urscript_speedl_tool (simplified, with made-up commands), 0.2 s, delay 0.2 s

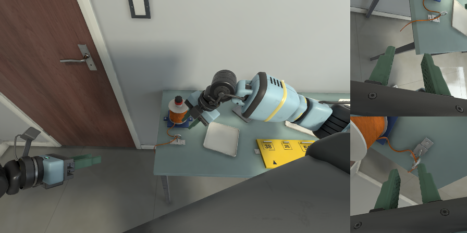R 50 473 361, -42 91 6, 64 34 -69, 27. L -246 430 194, 54 66 52, 84 -43 -33, 40. Base. Head -20 50. Camera 1324, 0 77 64, 100 0 0

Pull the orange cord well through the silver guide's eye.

right: speedl(in_tool([-0.139, -0.038, 0.108, -0.37, 0.48, 0.78]), a=5)
right: rq_move(193)
left: speedl(in_tool([0.000, 0.000, 0.000, 0.00, 0.00, 0.00]), a=5)
left: rq_move(163)
set_base([0.000, 0.000, 0.00])
set_head([0.00, 0.00])
